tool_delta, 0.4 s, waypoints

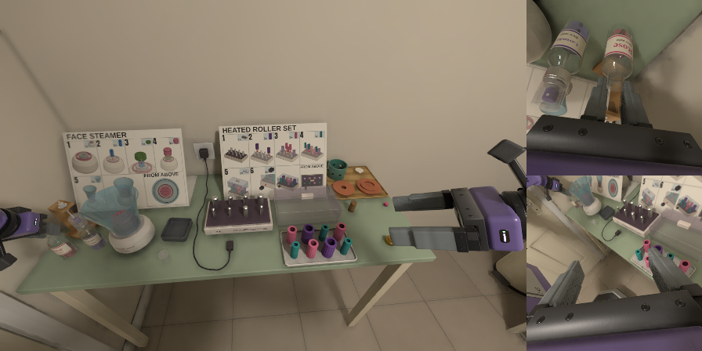R 235 281 224, -77 52 37, 53 20 82, 94. L -616 498 349, -15 87 48, -96 0 -29, 23. Base. Camera 618, 0 64 77, 100 0 0

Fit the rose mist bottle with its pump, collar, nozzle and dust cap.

R500500500 L498492421500500500478 B500500500
